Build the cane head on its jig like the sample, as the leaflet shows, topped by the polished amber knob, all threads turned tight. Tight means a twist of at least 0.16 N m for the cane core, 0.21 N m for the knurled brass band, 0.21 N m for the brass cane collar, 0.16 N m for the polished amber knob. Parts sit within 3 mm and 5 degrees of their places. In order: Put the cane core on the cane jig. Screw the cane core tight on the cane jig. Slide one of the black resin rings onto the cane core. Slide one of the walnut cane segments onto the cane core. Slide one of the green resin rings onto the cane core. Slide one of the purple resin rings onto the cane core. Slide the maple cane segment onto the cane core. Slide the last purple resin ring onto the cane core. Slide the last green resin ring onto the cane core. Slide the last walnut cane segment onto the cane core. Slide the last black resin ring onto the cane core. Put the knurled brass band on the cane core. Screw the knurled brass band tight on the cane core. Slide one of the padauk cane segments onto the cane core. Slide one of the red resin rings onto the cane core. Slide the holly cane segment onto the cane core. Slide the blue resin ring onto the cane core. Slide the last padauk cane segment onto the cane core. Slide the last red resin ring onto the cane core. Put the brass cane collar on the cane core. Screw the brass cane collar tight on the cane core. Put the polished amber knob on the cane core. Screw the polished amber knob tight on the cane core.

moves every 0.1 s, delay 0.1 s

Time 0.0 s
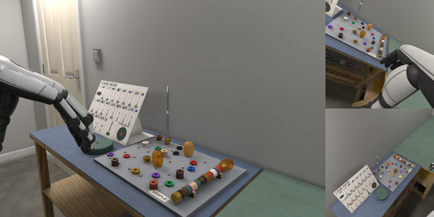C514 R440546355501600500583500556136t521485675i530648677m506649678r482650673l460647646e337433379

hold
B503497500
B509488500
R501500500 B518476500
B525466500
B531459500
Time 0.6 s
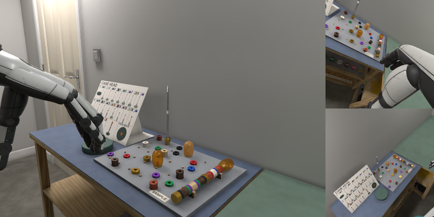C514 R448546352501600500583499556136t521484675i530648677m506649678r482650673l460647646e343433377

B534454500
B534455500
B531458500
B527464500
B521472500
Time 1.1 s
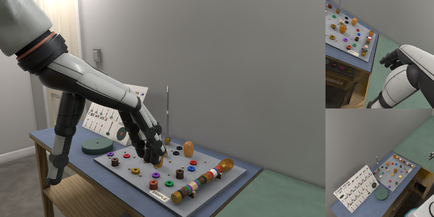C514 R477546343500600500583500556136t521484675i530648677m506649678r482650673l460647646e371433367

B512484500
hold
hold
hold
hold
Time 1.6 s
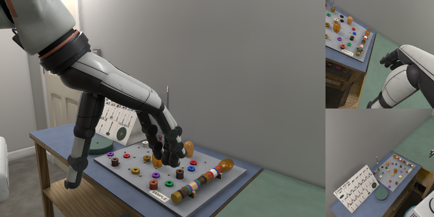C514 R483546341501600500583500556136t521484675i530648677m506649678r482650673l460647646e380433364

hold
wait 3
Ri501500500r500493501l500499500
Ri502500500m501500500r500461498l502479508
Ri503500500m503500500r502416467l507436502
Rr503418431l510412468
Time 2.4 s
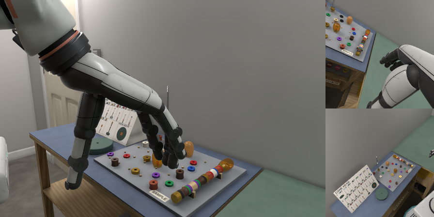C514 R483546340501600500583500556136t521485675i531648677m506649678r482637674l461642648e380433364

Rm502500500r503453427l507434435
Ri501500500l503474440
hold
Rl501500495
R501499505t500504501i500493501m500496500r500500498l501501497
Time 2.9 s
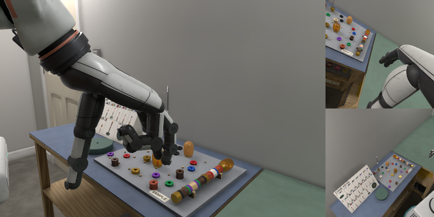C514 R483546340501600500583500556136t521484675i533648677m509649678r486557596l469555588e380433364

R505495518500499500500t500510501i500487501m500490500
R509492533501497501500t500511501i500486500m500488500
R512489546502496501500t500513500i500489500m500488500l500500499
R515486555502496501500t500512500i500489500m500488500
R516485557502495501500t500513500i500487500m500488500
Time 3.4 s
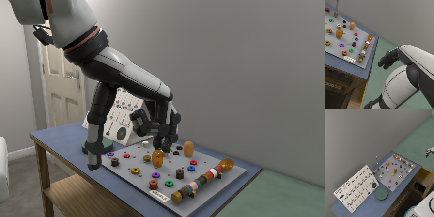C514 R487543354499600501580500559117t522497677i533632678m509637678r486557594l470556585e379433366

R517485558503493502500t500513500i500488500m500488500
R517485559504493502500t500512500i500488500m500488500
R517485558505493502500t500511500i500488500m500488500
R518485559505493502500t500510500i500488500m500488500
R518485559505493502500t500510500i500488500m500488500
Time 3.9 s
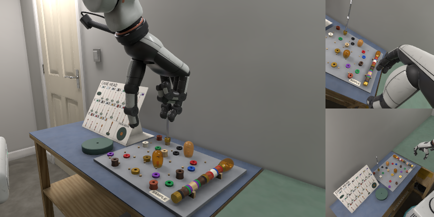C514 R495535386494600504573502569078t522516677i533613678m509617678r486557594l469556585e383433369

R517486559505492502500t500509500i500495500m500488500
R517486557505492502500t500509500i500496500m500495500
R518485558505493503500t500502500m500495500
R518485559504493503500t500503500
R517486558504493502500t500500499i500499500m500499500
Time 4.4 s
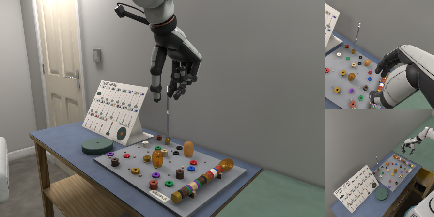C514 R503527420486599509562502579052t522529677i533602678m509603678r486557594l469555585e397436374

R517486558504493502500t500509499i500495499m500496499r500500498l501500498
R517485557504494502500t500502500i500499500m501500500r500500501l501500500
R518485559504494502500t500505499i500497499m500497499r500500499l501500499
R517486557503495502500t500498501i500503501m500502501r500500501l500500501
R515488551503497501500m500501500
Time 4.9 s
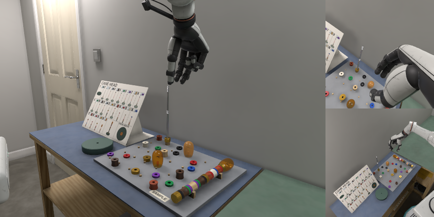C514 R512520453479597510550502587045t522534676i533599678m509600678r486557593l470555584e415446385

R511489540503498500500
R507492525502499500500t500499500
R504496511
hold
hold
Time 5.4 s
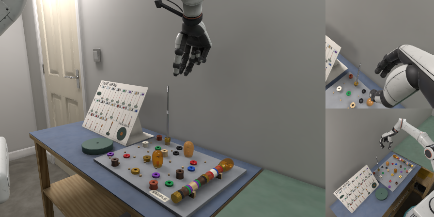C514 R516515472476597510546502589048t521532677i533601679m509601678r486557594l469556585e425456394

hold
hold
hold
R499498498
hold
hold
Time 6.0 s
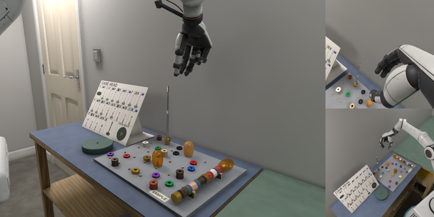C514 R517515472477597512547500588048t521532676i533601679m509601678r486557594l469556585e425455393

hold
R499500499
R499503499e501505500
R499508499e501510500
R499513500e501515500
R499518500e501519500
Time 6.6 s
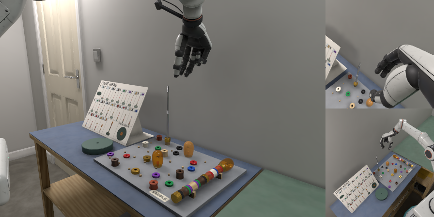C514 R517517472477597512547500588048t521532676i533601679m509601678r486557594l469556585e425457393

R499522499e501521500
R499524499e501521500
R499521499e500520500
R499519499e500521500
R499520499e500521500
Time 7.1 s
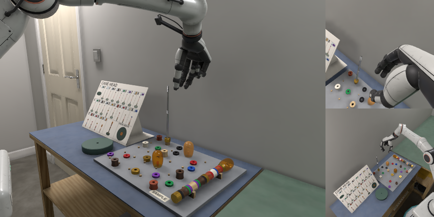C514 R517530472477597512547501588048t521532676i533601679m509601678r486557594l469556585e425468393

R499519500e501521500
R499518500e501521500
R499519499e501521500
R499521499e501521500
R500519499e501521500
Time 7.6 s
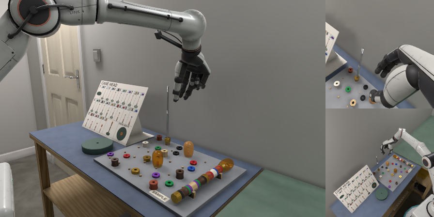C514 R516541472477597512547501589048t521532676i533601679m509601678r486557594l469556585e425479393

R499518499e501521500
R499518499e500521500
R499519500e501521500
R499518500e501520500
R499519499e501521500
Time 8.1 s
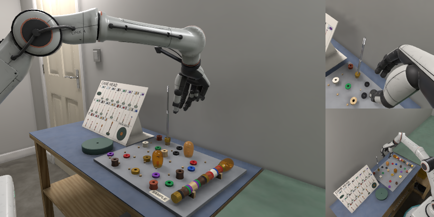C514 R517552472477597512547500588048t521532676i533601679m509601678r486557594l469556585e425490393

R499519499e501521500
R500520499e501521500
R499518500e501520500
R499517500e500520500
R499514499e500520500
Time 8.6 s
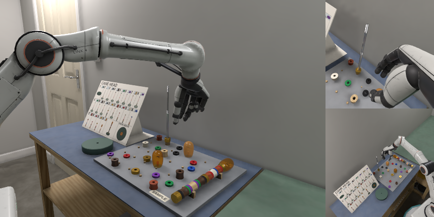C514 R517563472477597512547501588048t521532676i533601679m509601678r486557594l469556585e425501393

R499509499e501516500
hold
hold
hold
hold
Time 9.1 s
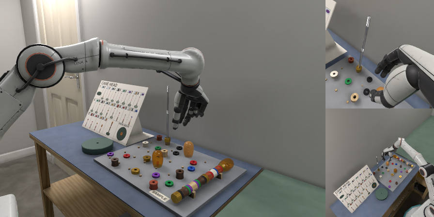C514 R516567472477597512547500588048t521532676i533601679m509601678r486557594l469556585e425508393

hold
R501506510
R502513523
R501521536500499500500
R500526543501498499500
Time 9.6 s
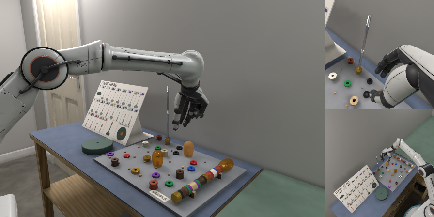C514 R517570477476596512547501589048t521532676i533601679m509601678r486557594l469556585e426510396

R496530541
R490531533
R487525521
R487519512
R492510505
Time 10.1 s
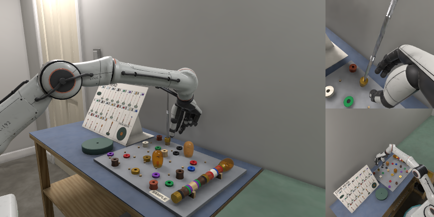C514 R513586496476597511545501589048t521532676i533601679m509601678r486557594l469556585e429517405

hold
hold
hold
R491503503t500503500i500496499m500498500
R484507507t500505500i500493499m500496500
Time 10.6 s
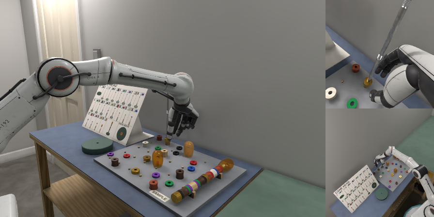C514 R511589497477597512545500589048t521532676i533601679m509601678r486557594l469556585e427516405

R485509506i500494500m500496500
R491508503t500504500i500496500m500496500
R495507501t500504500i500496500m500496500
R497506501i500495500m500496500
R498503500t500504500m500496500
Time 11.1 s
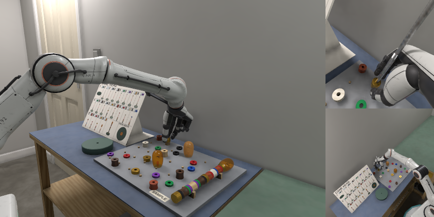C514 R506594500477597512545500589036t522538677i533594678m509595678r486557594l469556585e424513405

Rt500504500i500495500m500496500
Rt500504500i500495500m500496500
Rt499504500i500495500m500496500
Rt499504500i500495500m500496500
Rt500499500i500500499m500496500
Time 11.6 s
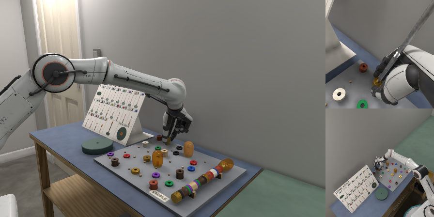C514 R505595500477597512545500589024t522543677i534587678m509589678r486557594l469556585e424513405

Ri500500499m500495500
Rt500506499i499496499m500499499l501500499
R500498499t501514497i499492499m500497498r500501496l501500496
R499494499t501517496i499492499m500496498r500500496
R499488499t501517495i499491497m499494497r500500496l501501496
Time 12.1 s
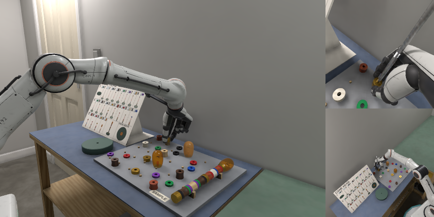C514 R505594500477597512545500589021t521544677i534585678m509587678r486557593l470556584e424513406

R499482499t502517495i498490497m499493497r500500496l501501496
R497479499t503518494i498489496m499491496r500500496
R491479499t503520494i498488496m500491496r500501496l500501497
R483481499500499500500t503521493m500490496r500501496l500501497
R472488498500497500500i498487496r500501496l500501497
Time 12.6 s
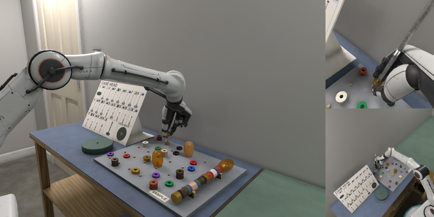C514 R503586500477597512545499589019t521546676i534585678m508587677r486557586l470557578e422510404

R462494497500496500500r500501496l500501497
R454497497500494500500
R448498497500493500500t504521494r499502498l500501498
R446499497499492501500
R445498497499491501500
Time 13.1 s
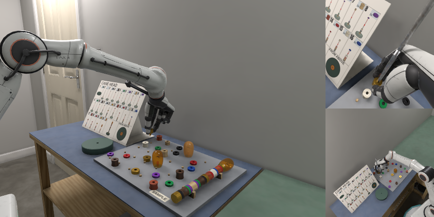C514 R482583498477597511538499593018t521546676i535585678m509587677r486559581l469559574e408499399

R447498497499490501500r500502499
R448498497500490501500
R446499497500490501500
R447498497499491501500
R448498497499492502500
